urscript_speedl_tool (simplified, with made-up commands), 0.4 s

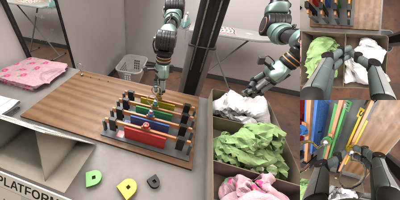R 71 434 579, 0 100 0, -17 0 99, 15, tips 0 -17 145, 12 15 146, -12 15 146. L 408 351 493, -40 91 12, 29 0 96, 0, tips 0 6 144, 12 -3 146, -12 -3 146. Base. Camera 1397, 4 64 76, 100 -6 0

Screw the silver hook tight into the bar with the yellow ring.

right: speedl(in_tool([-0.005, 0.002, 0.001, 0.00, -0.01, -2.10]), a=5)
right: rq_move(219)
right: set_thumb([0.000, -0.005, 0.000])
right: set_index([0.000, 0.000, 0.000])
right: set_middle([0.000, 0.000, 0.000])
left: speedl(in_tool([0.000, 0.000, 0.000, 0.00, 0.00, 0.00]), a=5)
left: rq_move(255)
left: set_thumb([0.000, 0.000, 0.000])
left: set_index([0.000, 0.000, 0.000])
left: set_middle([0.000, 0.000, 0.000])
set_base([0.000, 0.000, 0.000])
